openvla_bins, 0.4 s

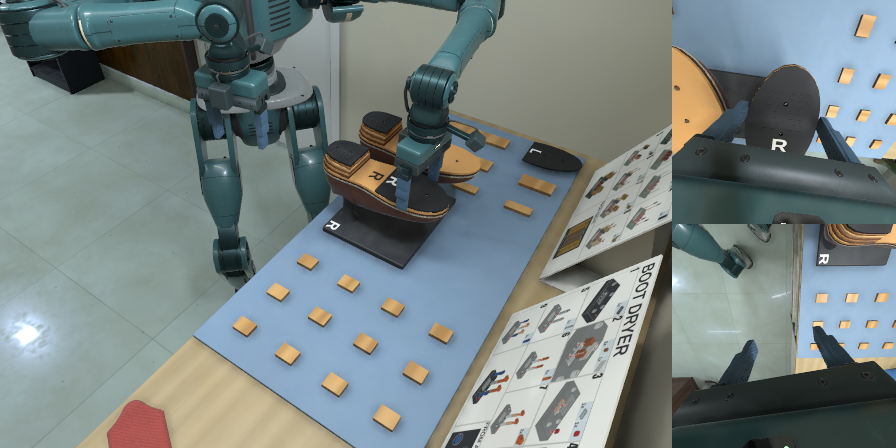R -168 -156 885, 0 72 70, 93 26 -27, 78. L 153 -66 936, 0 72 70, -64 54 -55, 95. Base. Camera 786, 0 -72 -70

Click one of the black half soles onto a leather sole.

128 128 128 128 128 128 181 128 130 130 127 128 128 197 128 128 128
